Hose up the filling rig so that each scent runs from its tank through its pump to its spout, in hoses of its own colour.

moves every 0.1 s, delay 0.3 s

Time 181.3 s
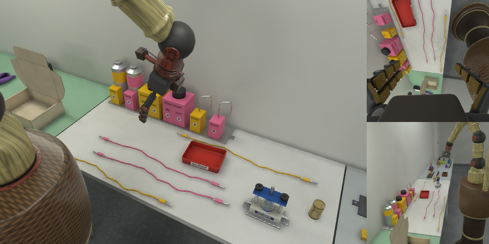C539 R476628432477590538453524415132e417494389

R483483535500481484500
R482482535500481485500
R481481535501481485500
R480480535502481486500
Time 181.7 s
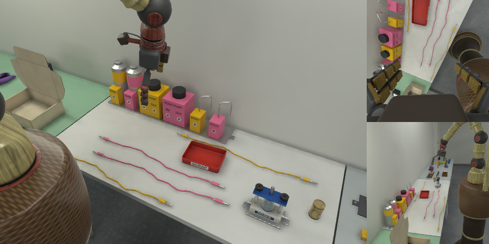C539 R471623446487595528483526405132e404491393

R479480534502481486500
R478479533503482486500
R476478532504483487500
R475478530505483488500
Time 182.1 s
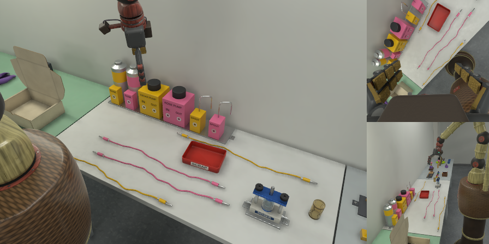C539 R462614463503596527521526406132e392488392

R474478529505484488500
R474478527505484489500
R473478526505485490500
R473479524505486491500
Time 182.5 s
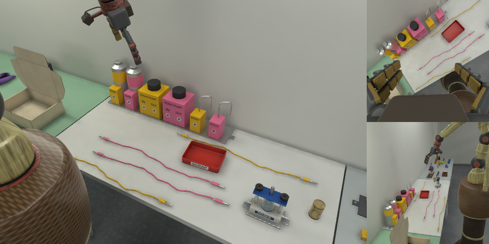C539 R451606478515593534550523416132e383487387

R473479522506486491500
R474480519506487492500
R474481516505488493500
R475482514505489493500
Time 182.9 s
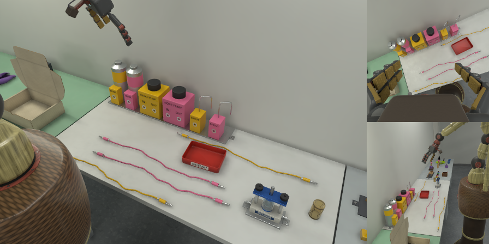C539 R439597490521588544570518431132e377486381

R477482513505489494500
R478484511505490495500
R479485510505491495500
R481487508504493496500
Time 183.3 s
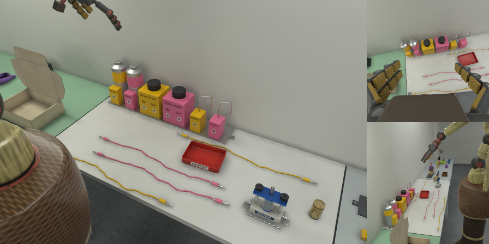C539 R428589497523581554583513446132e375486375

R484488506504494497500
R486490504503494497500
R488491503502495498500
R491492502502496499500
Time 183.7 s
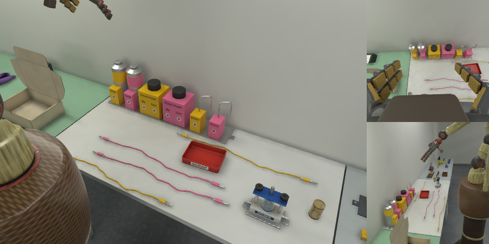C539 R419583502521576561590509457132e374487370

R494494501502498499500
R497497500501499499500
hold
hold
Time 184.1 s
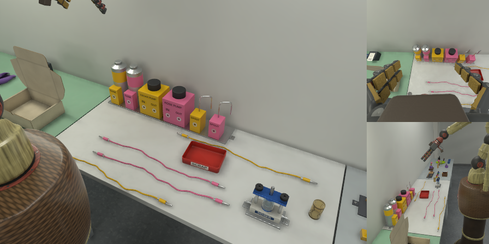C539 R414580504520574565593507463132e373487367

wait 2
R500498497
R501497496
R501496496
R501497496
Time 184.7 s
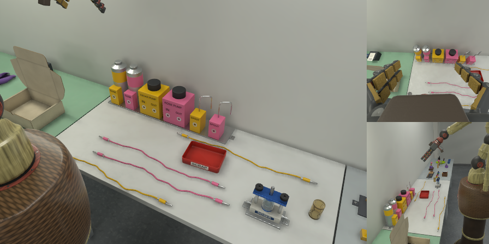C539 R414580505520573565593507464132e374487367

hold
hold
hold
R501499499
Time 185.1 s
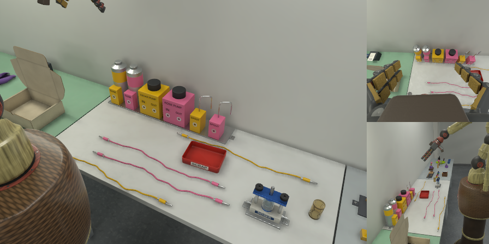C539 R414580504520573565593507464132e373487366

R501501498
R500504498e500506501
R500508498e500511501
R500511498e500514501
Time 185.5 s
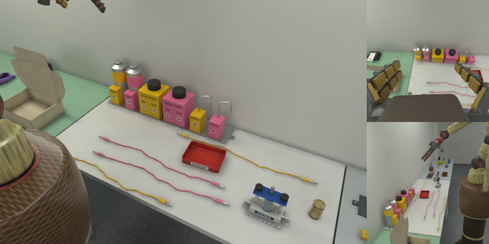C539 R414580504520573565593507464132e373487366

R501513498e500516501
R501517498e500519501
R501520498e500521502
R500522498e501521503
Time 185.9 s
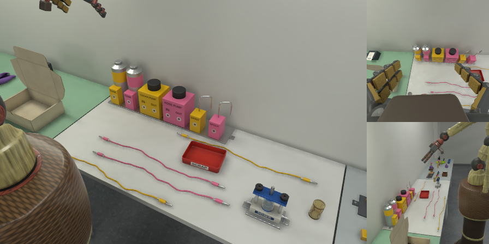C539 R414585504520573565593507464132e373491366

R500524498e501520503
R501522498e501520503
R501519498e500520502
R500517498e500520501
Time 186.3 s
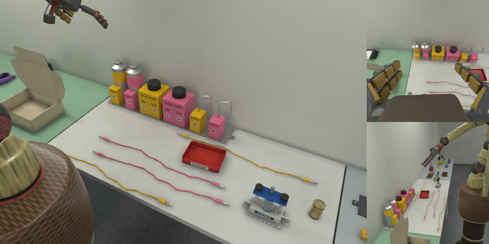C539 R414594504520573565593507464132e373500366

R500518498e500520501
R501519498e500520502
R501520498e500520502
R500518499e500520501
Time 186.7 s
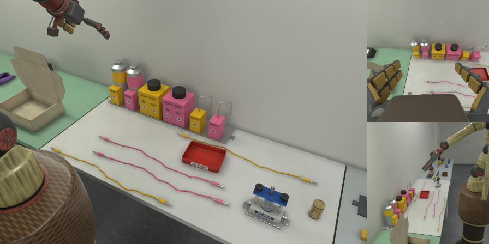C539 R414604504520573565593507464132e373509367

R500519499e500520501
R501518498e500520501
R501518498e500520501
R500519498e500520501
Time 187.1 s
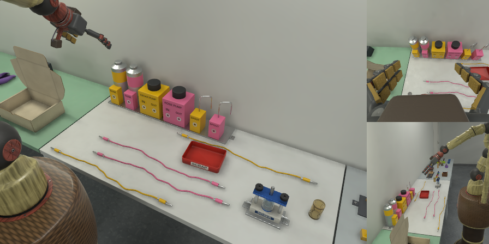C539 R414612504520573565593507464132e374518367

R500519498e500520502
R501519498e500520502
R501518498e500520501
R500518498e500520501
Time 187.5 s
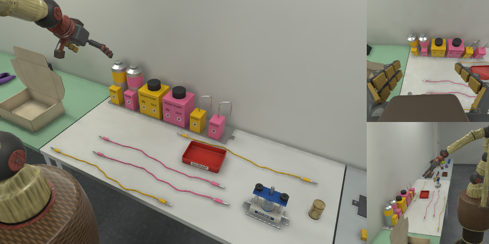C539 R414622504520573565593507464132e374526367

R500518499e500520501
R501518499e500520501
R501518498e500520501
R500518498e500520501
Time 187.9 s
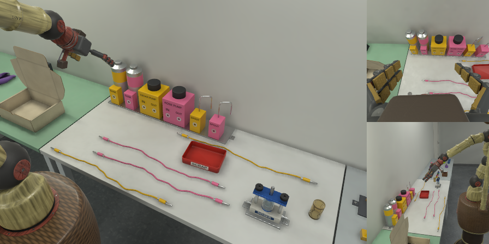C539 R414629504520573565593507464132e373535367

R500520498e500520502
R500519498e500520502
R501518499e500519501
R501517499e500519501
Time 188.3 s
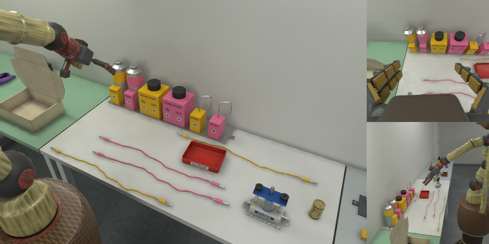C539 R414639504520573565593507464132e373544367

R501517498e500519501
R500517498e500519501
R500518498e500519501
R500517499e500519501
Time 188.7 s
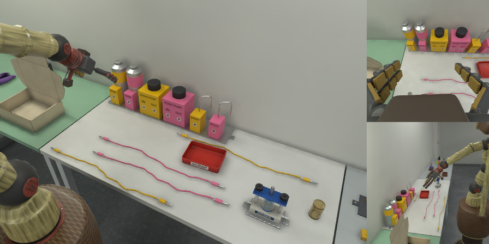C539 R414648504520573565593507464132e374553367

R501517499e500519501
R501518498e500519501
R500518498e500519501
R500518499e500519501
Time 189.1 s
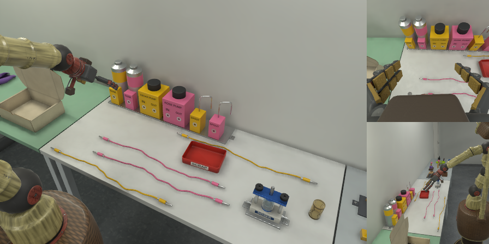C539 R414656504520573565593507464132e373561367

R500518499e500519502
R501518498e500519501
R501517498e500519501
R500517498e500519501
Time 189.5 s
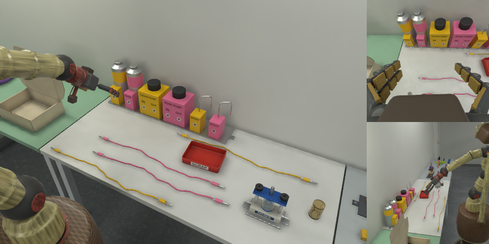C539 R414665504520573565593507464132e373569367

R500517499e500519501
R500516499e500519501
R501514499e500519500
R501510498e499517499
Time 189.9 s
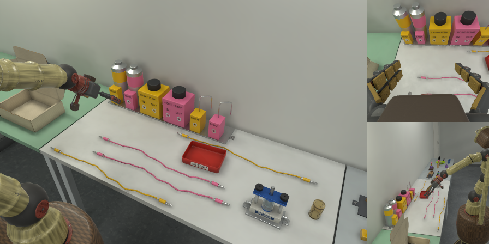C539 R414672504520573565593507464132e373578367

R500507498e500512500
R500504498e500506501
hold
hold
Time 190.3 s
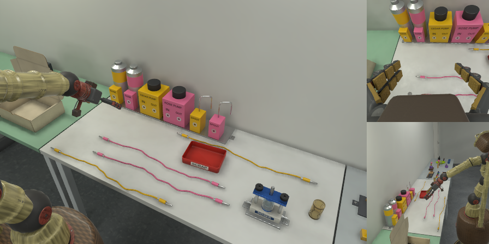C539 R414679504520573565593507464132e373586366

R500499499500499500460
R499501500498497498460
R498502501496494496460
R497503501493491495500
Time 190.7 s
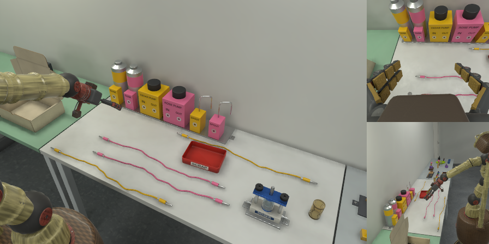C539 R414680504520573565593507464132e373587366

R497504501492489494460
R496505502491487493460
R496506503491487493460
R496506503491486493460
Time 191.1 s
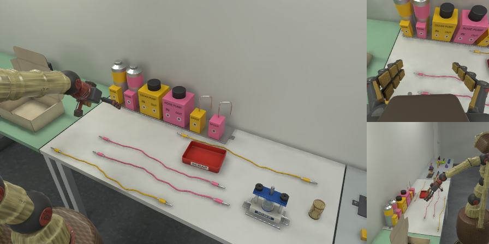C539 R413681504518577561596499474119e374587369

R495507502491486494460
R495507502491486495460
R496507502491486495460
R496508502491485495464
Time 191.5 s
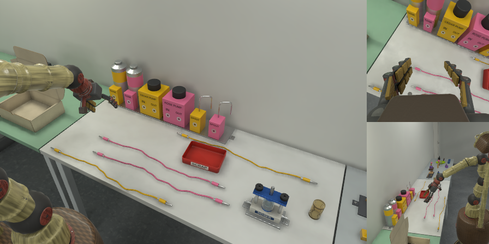C539 R411684506515583553599486495083e376586375

R495508502491485495500
R495509502491485496500
R496509502491485497500
R496510502492485498500
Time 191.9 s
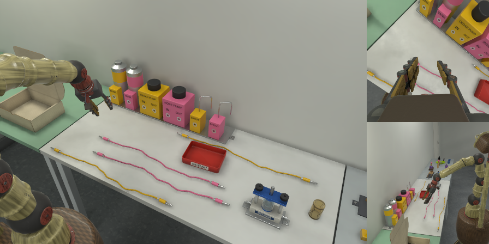C539 R409688507511589545597480516051e378586382

R496511502492484498500
R496511502492484498500
R496512502491484499500
R496513502491484500500
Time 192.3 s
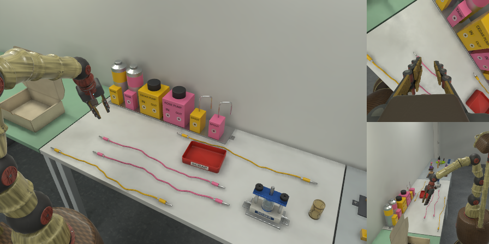C539 R407693509507594535589479540033e380586391

R496515502492484501500
R495517502492484501500
R495518502492484501500
R496520502493485502500
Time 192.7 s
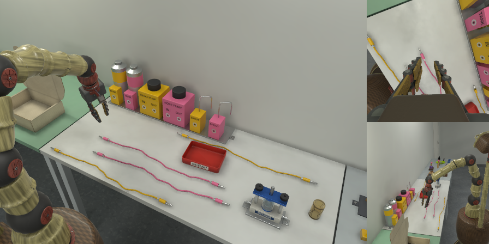C539 R405699511500598521574485566033e383587401

R497521501494487502500
R498523500495490502500
R498522500497493501500
R499513499
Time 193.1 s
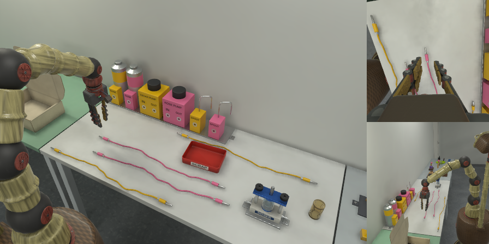C539 R403707512495599510559494581033e385590413

R500502499500499500500
hold
hold
hold
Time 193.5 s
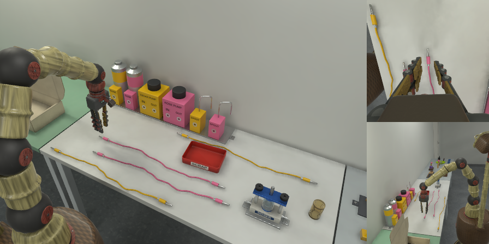C539 R402716513493600504549500587033e387593421

hold
hold
R500498500
hold
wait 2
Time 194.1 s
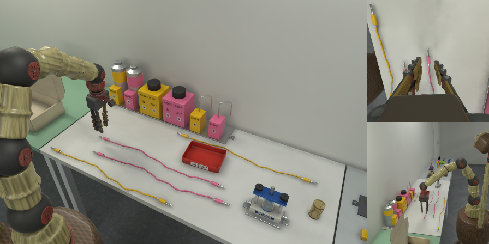C539 R402716512493600504549500587033e387593421

R505508496
R510518494
R512525493
R511526494501501500500
R506525495
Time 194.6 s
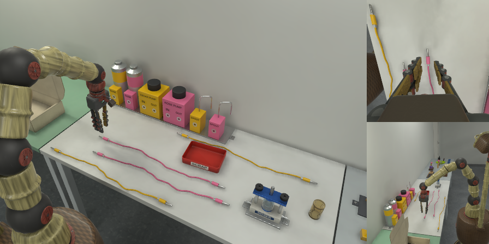C539 R403717512493600504549500587033e387594421

R501522497
R500517498500500500500
R500511499
R501504499
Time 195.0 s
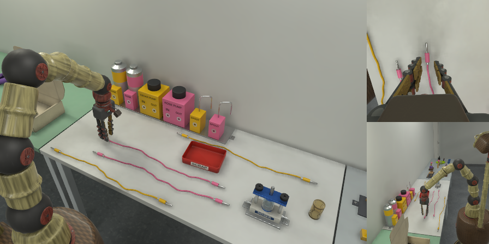C539 R407729510492600504550500587033e390597426

hold
hold
R500503499501500500467
hold
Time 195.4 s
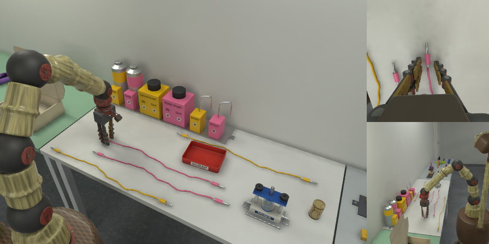C539 R407734510493600504550500587033e391598428

hold
hold
hold
hold
hold
